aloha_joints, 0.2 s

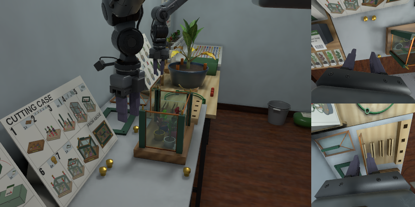R joints 82 51 -121 83 -52 -1 34, 470 -389 184, 0 0 -100, -100 1 0, 24. L joints 88 51 -118 108 -62 -10 -56, 410 287 246, 0 0 -100, -35 -94 0, 42. Torso joints 658. Base. Camera 182 961 571, 20 -90 -38, -97 -23 3
[1.528, 0.898, -2.063, 1.886, -1.076, -0.178, -0.980, 0.45, 1.427, 0.887, -2.115, 1.455, -0.910, -0.017, 0.596, 0.26, 0.658, 0.000, 0.000, 0.000]

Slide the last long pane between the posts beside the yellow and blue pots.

[1.530, 0.899, -2.062, 1.887, -1.077, -0.177, -0.979, 0.45, 1.418, 0.883, -2.115, 1.452, -0.899, -0.026, 0.598, 0.26, 0.658, 0.000, 0.000, 0.000]
